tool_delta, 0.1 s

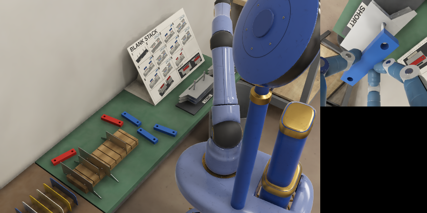R 283 1231 1653, 8 99 8, -88 3 48, 15, tips 0 -27 147, 0 8 145, -10 7 142. Base. Camera 1379, -1 70 72, 100 1 0

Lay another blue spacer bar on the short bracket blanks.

R502499512501500500485t500519492i489482489m511493494 B500500500
